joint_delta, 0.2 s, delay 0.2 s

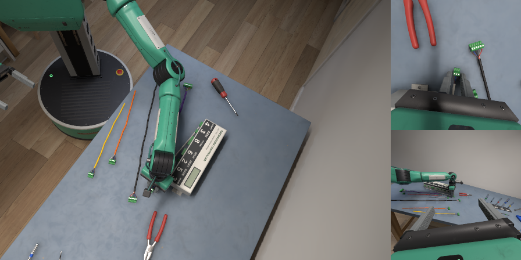R joints 45 32 -33 136 -128 62 -4, 508 -27 303, 55 80 -23, 81 -44 40, 110. L joints 62 33 -45 57 -118 86 -30, 783 362 16, 18 -17 -97, -67 -74 1, 22. Torso joints 565. Camera 1012 362 1182, -35 15 -92, 13 99 11

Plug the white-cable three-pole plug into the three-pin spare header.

L502501500504501504503478
